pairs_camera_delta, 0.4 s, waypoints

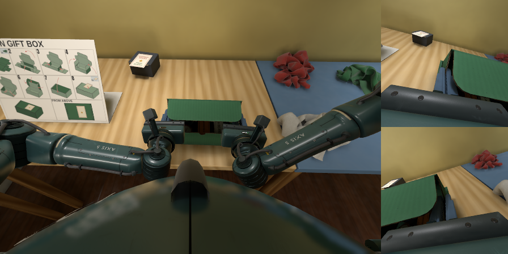R 151 -31 532, 10 -61 79, 99 10 -4, 7. L -70 -43 540, 3 -60 80, 100 1 -3, 2. Base. Head 0 52. Camera 526, 0 -62 -79

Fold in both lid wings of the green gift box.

R: position x=-1 y=+14 z=-16 rotation rx=+0.1 ry=+0.5 rz=+0.0 grip=+55 | L: position x=+0 y=+0 z=+0 rotation rx=+0.2 ry=+0.1 rz=-0.2 grip=-1 | base forward=+0 left=+0 turn_left=+0.0 | head pan=+0.0 tilt=-0.1
